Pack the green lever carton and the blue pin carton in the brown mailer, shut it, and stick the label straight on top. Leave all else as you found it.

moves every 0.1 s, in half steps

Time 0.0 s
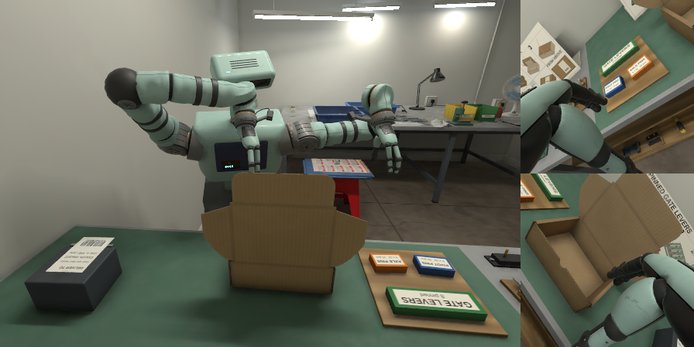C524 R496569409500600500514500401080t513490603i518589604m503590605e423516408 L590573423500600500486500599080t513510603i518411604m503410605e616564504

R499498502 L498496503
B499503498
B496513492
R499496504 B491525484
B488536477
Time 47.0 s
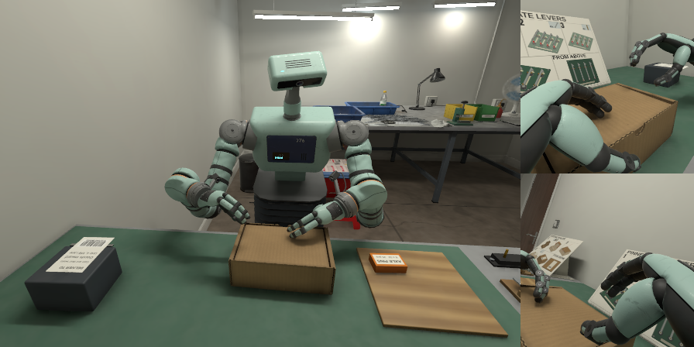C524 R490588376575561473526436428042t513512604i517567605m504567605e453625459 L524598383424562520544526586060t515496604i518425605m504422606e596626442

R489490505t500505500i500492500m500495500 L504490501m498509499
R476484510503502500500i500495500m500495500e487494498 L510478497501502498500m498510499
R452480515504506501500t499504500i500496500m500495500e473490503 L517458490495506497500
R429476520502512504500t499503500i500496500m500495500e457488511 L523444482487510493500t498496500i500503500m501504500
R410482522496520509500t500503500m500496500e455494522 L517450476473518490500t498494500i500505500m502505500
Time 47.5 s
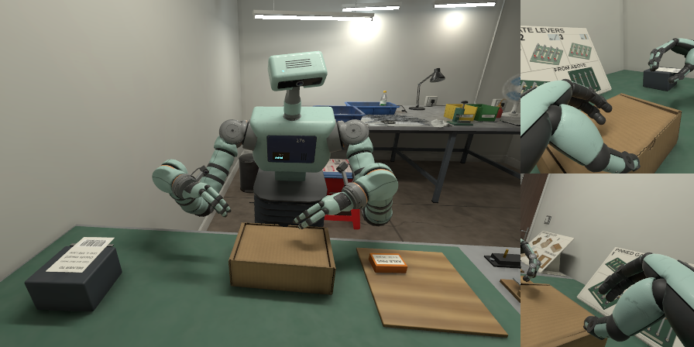C524 R477584380571563469522438425029t512518604i517559605m504559605e447623460 L528590380428567520551530581052t514495604i518427605m502433605e598620436

R401492518491526513500t500503500e462502529 L511468471459526485500i500505500m501505500
R397498513488532516500t500504500i500498500m500498500e471508531 L508480469451530482500t499495500i500505500m501505500
R397502513487534518500t501515496i500490497m500495498e481512530 L506486467447532482500t500495500i500505500m500504500
R399504514484534518500t500501500i500499500m500499500e488514531 L506488467444532482500t500495500i500505500m500504500
R399502511484536518500t500497501i501503501m500501501e493514527 L506488467445530480500t500496500i500505500m500504500
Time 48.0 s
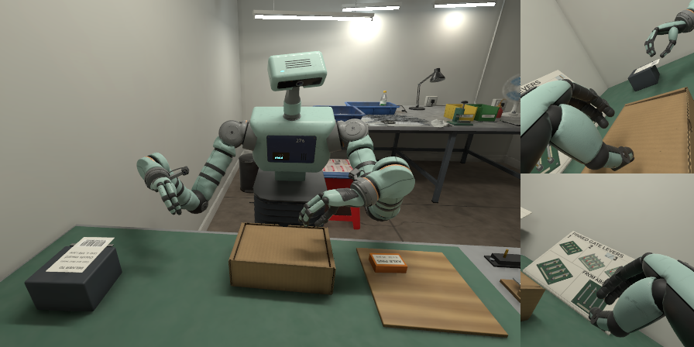C524 R451585382550567445511432428013t513528602i517552604m504555604e439626469 L530586371443582505574549547038t513488604i518434605m503440605e596610428

R399502511484536518500e498514523 L504490474453526483500t500496500i500505500m500504500
R399504511484536518500e503514520 L504492481462522488500t500496500i500505500m500504500
R399506511484536518500m500501500e508512516 L504494488477514491500t500496500i500505500m500504500
R400506509484536518500e510512510 L503494495491506496500t500496500i500505500m500504500
R403506509486536519500e511510505 Lt500496500i500505500m500504500
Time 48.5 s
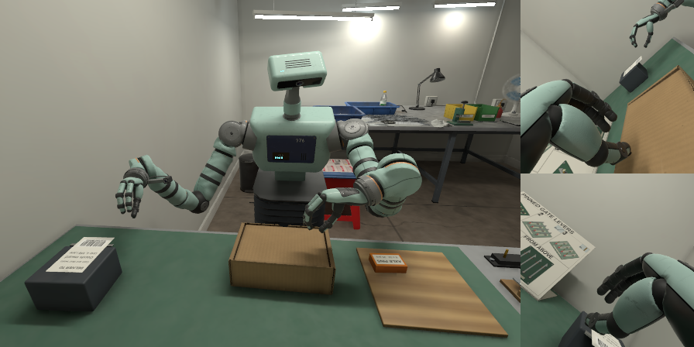C524 R419586384514562423500422437024t513521604i518558605m504558606e439629475 L531585365451587490585550518024t513481604i518442605m503447605e594604424

R413504509487532518500e512508501 Lt500495500i500505500m500504500
R437502506489524512500 Lt500495500i500505500m500504500
R462502502493516507500 Lt500495500i500505500m500504500
R484498501 Lt500495500i500505500m500505500
R496496502499504502500 Lt500495500i500505500m500505500
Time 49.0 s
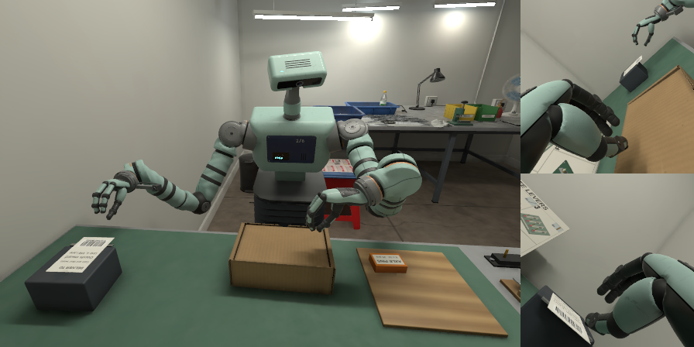C524 R405587385496557418497418443024t513521604i518558605m504558606e440630476 L531585365451587490585550518010t513474605i518450605m503453605e594604424

Lt500495500i500505500m500505500
Lt499495500i500506500m500504500
Lt499495500i500506500
Lt500495500
Lt500495500
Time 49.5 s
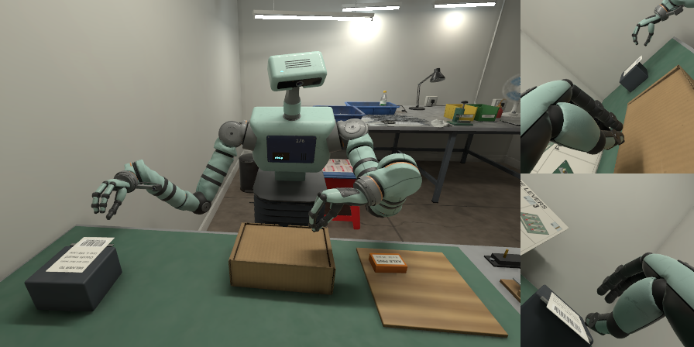C524 R405587385496557418497418443024t513521604i518558605m504558606e440630475 L531585365451587490585550519000t513467605i518457606m503458605e594604424

R504496501 Lt500498499i499503499m500501500
Lt501492497i499507498m500503499
Lt502485493i499511495m500505497
Lt501492498i499506498m500502499
R500496503 Lt501497499i499501499m501500500
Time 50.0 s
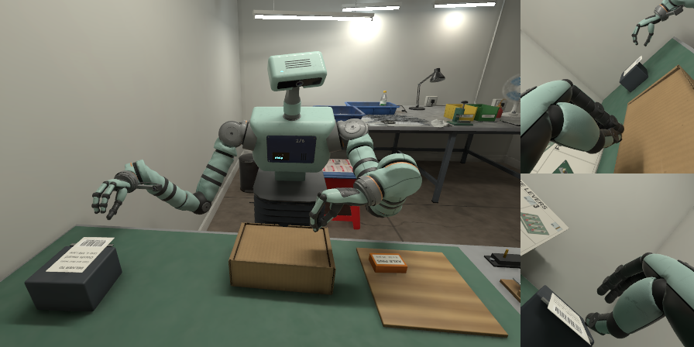C524 R406587385496557418497418443024t513521604i518558605m504558606e440630475 L531585365451587490585550519000t511465604i518460605m503460604e594604424

Lt501498499i499500500
Lt501497499
R501500498 Li500502499m500501500
R501510488
R499522477
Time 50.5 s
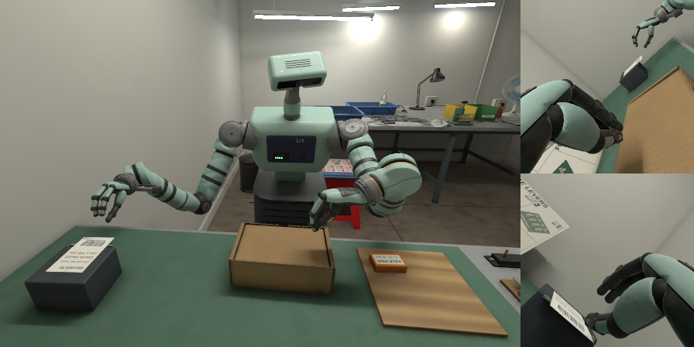C524 R406589384496557418497418443024t513521604i518558605m504558606e441630475 L531585365451587490585550519000t512466604i518458605m504459605e594604424

R498534469
R499538467
R499526470
R500512473e512492477
R501502478
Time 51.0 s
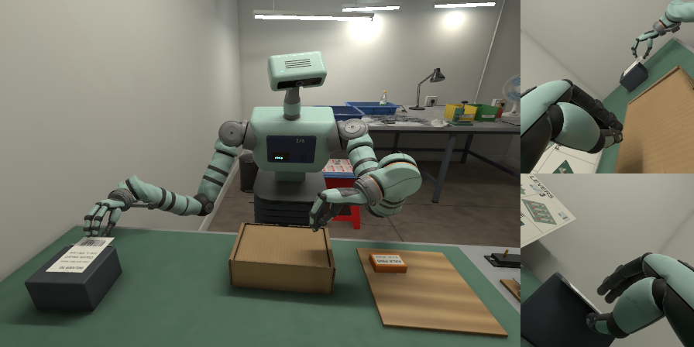C524 R405597374496557418497418443024t513521604i518558605m504558606e444630472 L531585365451587490585550519000t512465604i518458605m504459605e594604424

R502498484
hold
hold
Rt500501500i500499500m500498500
Rt500505500i500495500m500494500
hold
